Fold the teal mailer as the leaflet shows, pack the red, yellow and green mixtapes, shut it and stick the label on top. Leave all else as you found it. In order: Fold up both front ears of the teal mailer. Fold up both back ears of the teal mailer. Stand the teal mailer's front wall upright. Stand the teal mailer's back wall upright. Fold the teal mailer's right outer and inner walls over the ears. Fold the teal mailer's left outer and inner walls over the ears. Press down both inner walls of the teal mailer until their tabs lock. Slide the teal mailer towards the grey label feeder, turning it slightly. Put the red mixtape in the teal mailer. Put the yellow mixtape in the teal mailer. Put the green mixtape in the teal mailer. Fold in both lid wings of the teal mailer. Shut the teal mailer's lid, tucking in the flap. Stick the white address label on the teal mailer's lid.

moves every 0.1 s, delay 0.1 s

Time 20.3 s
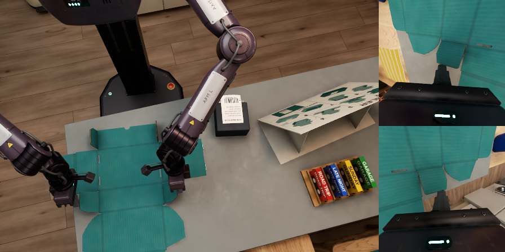C571 R405758262502590457513457411000e346663331 L489758273509590458488543589000e529668357

R528496506 L471496499
R523506505502499498500 L477506499501501502500
R517515505502499497500 L484515500501501503500
R515520504502499496500 L485520500502501504500
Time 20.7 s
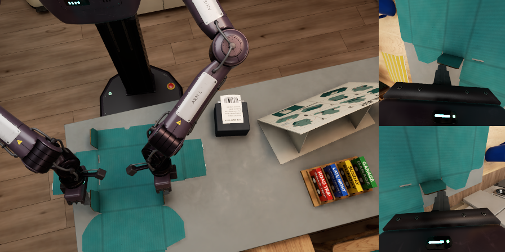C571 R415754263505590457512456411000e351663329 L479754271507590456488544589000e525668353

R516525505503499496500 L483524500502501505500
R515529505504500497500 L484529500503500504500
R511533504504500500500 L489532501503500501500
R506533503503500501500e518511499 L489528498502500501500
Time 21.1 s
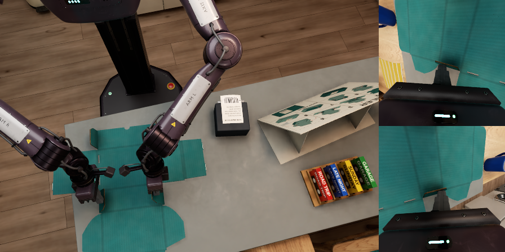C571 R423760265512590458509457410000e355666329 L471761271500590457485543589000e521671353

R514513503500500498500 L485513499500500502500
R508510507500500498500 L490510505499500502500
R504510507500500498500 L494509505
R502506503 L498506502500500501500
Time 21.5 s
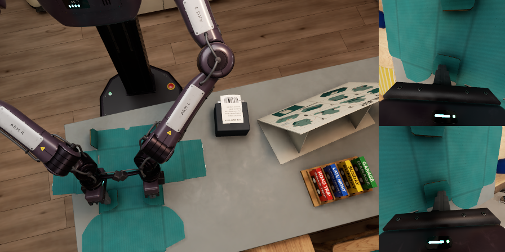C571 R428769265514590460508458410000e360670329 L466769270497590457484542589000e516676352

hold
hold
hold
R491480499500500502500 L507484501500500498500
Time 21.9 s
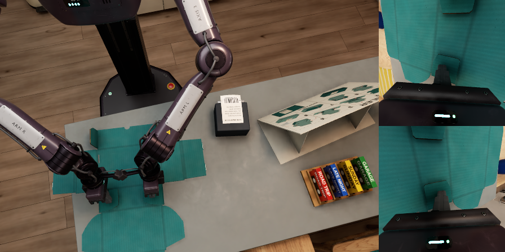C571 R428769265515590459508458410000e360671330 L466769270496590457484542589000e515676352

R482460498500500504510 L515467502500500497500
R475456501500500504507 L522462504500500497500
R476463509502500503521 L525466508501500496513e519481502
R496478524505499500500 L520474518503500497500
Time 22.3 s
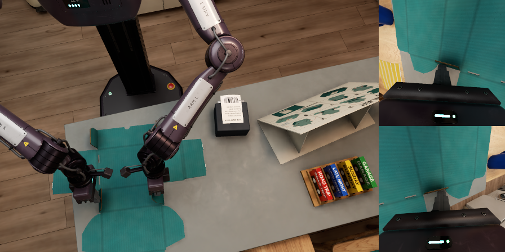C571 R420755265511591460510459409000e353665329 L473757271500590457486542590000e522672353

R521493538508499497538e505499498 L512484530505500498530
R533500543510499496500e512503497 L503492538506500500500
R536500544511499495535e515506497 L496497542507500501540
R535500545511499495500 L492500545508500501540
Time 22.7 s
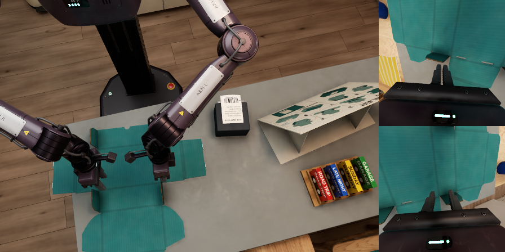C571 R429751281516595472510470405041e351663329 L477750285501593464487536592012e530667357

R533501545510498495523 L490500546508500500540
R533500544510498495500 L490499545508500500532
R532501545510499496518 L491499545508500501535
R526505546510499497500 L491499545508500501500e503496501
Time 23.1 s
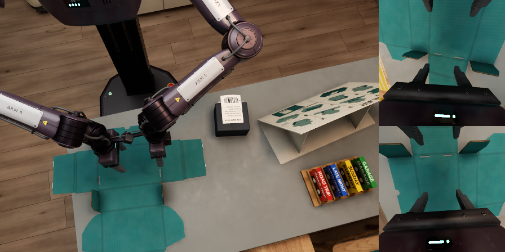C571 R444752301523596488510485402078e357667329 L473750304501597475486525596069e533668360

R517510549511497498515 L491499545508500501523e502485495
R505515550512497499500 L490499544508500501500e501479492
R495518547511497500500 L491500542508500500500e499480491
R493511529507498500500 L494499526505500500500e499487494
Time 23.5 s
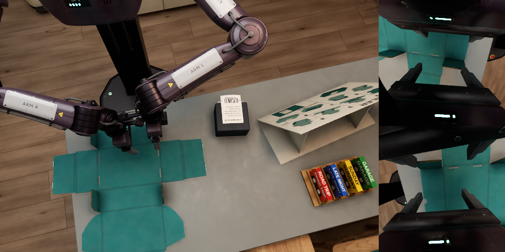C571 R450757323525597505514501401100e361673330 L469750324499599486486513598099e535663360

R497503510 L497499509
hold
R500500500
hold
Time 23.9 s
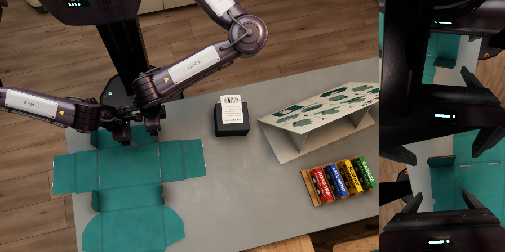C571 R449759327525596509515506401100e360675332 L468750328499599489486511598099e535660359

hold
R499498501 L498499502
R498498501 L498498502
hold
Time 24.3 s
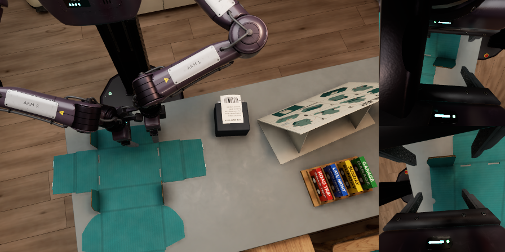C571 R449759327525596509515505401100e360675332 L468750328499599489486510598099e535660359

hold
R500499501
hold
R500504502 L500504501500501500500
R499514502 L500514500
R499521502500501500500 L501523499500501500500
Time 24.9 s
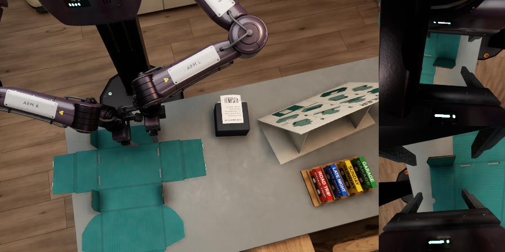C571 R449760327525596509515505401100e360676332 L468750328499599489487510599099e535660359

R500523502 L500526499
R499522503 L500521499
R496520505 L500509498
R495516505 L500501497
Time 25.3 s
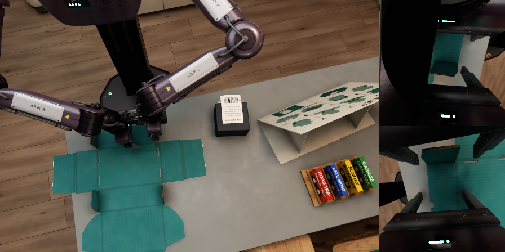C571 R449770328525596509514506401100e361680334 L468761327499599490488510599099e534665359

L500499495
L500498493
L501494490
L501490488500500500500
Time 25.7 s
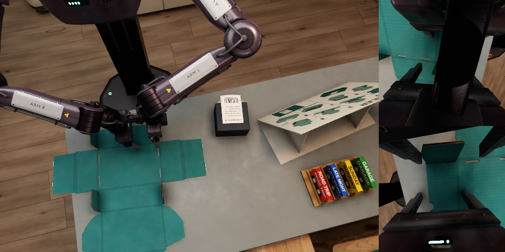C571 R449771328527596505514501401100e360681335 L469761326499599490488510599100e533665359

L501488485500500500500
L502488481500500500500
L503488478
R495511505505500502500 L503490476499499500500
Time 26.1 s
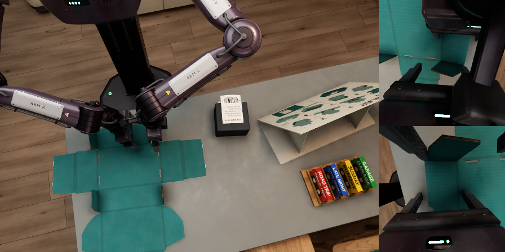C571 R449771328527596504514501401100e360681335 L469756321498600492488508599101e532662357

L503494475499499500500e493492492
L503497475
L503500475498500500500
L503504475
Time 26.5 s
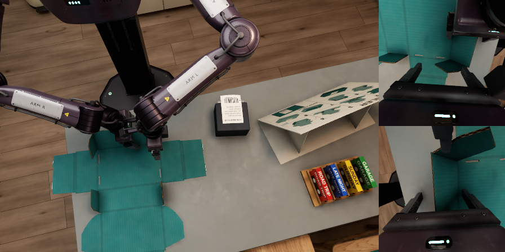C571 R449771328527596504514500401100e360681335 L470752312498600495488505599101e529659354

L503507476498499499500
R495511505 L503511479
L503513481498500500500
R497508502505501502480 L502513487
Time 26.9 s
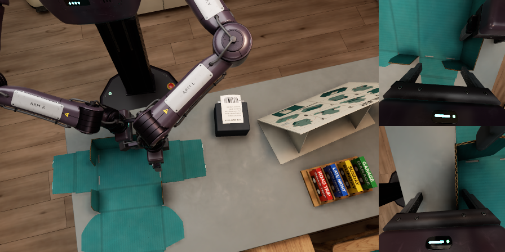C571 R449771328527596504514500401100e360681335 L471752302498600496488504599099e525659350

R499501497e509496495
R501497492504501502460 L501508501
R501497488502501501500 L501508502
R502499491501500500460
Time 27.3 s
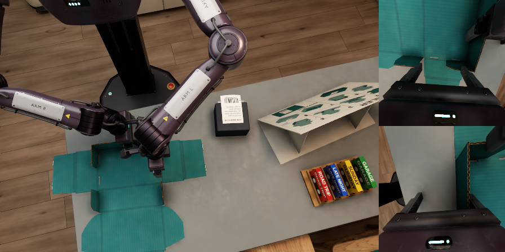C571 R449771326525597506513502401095e362679333 L472753298497600497488503599099e523659349

R501499492499500500460
R501499492499500500460
R501500491499500500468
R501500491499501500462
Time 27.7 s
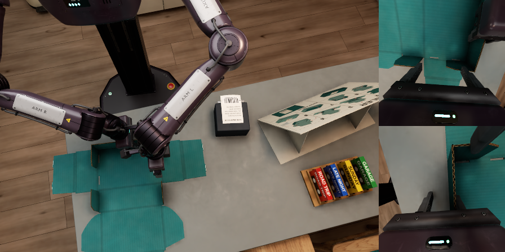C571 R449770322525597505513502401038e363679333 L472753298497600497488503599099e523659349

R501500492
R500500495499500500500 L502503498
R500500499 L503492489
R500501502 L504486475495500498500
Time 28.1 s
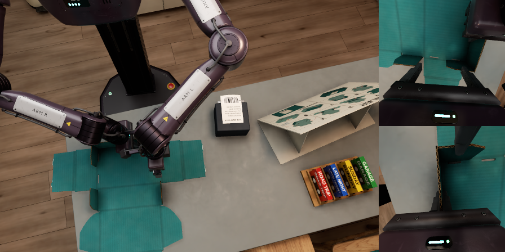C571 R450770318525597504511501401003e365678332 L472753299497600497488503599100e523659349

L504492465495500498500
R499502502 L504500460496500498500
R498506502 L504503457497500498500
R497508502500499500500 L504502466497500498500
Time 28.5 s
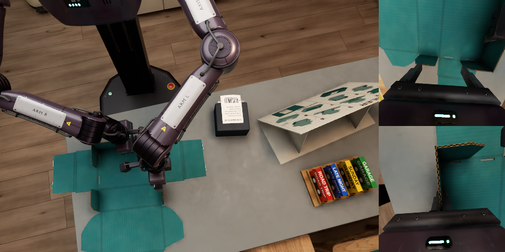C571 R450770318525597503511500401003e364678332 L474751284500600492488508599099e516657345

R497509502 L502500484
hold
L501500500
hold
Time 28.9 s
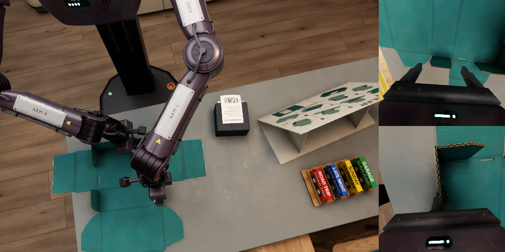C571 R450770318526597502512499401003e364678332 L475751275502599490488510599099e508657342

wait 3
L500500501
hold
L500500500
L500500500
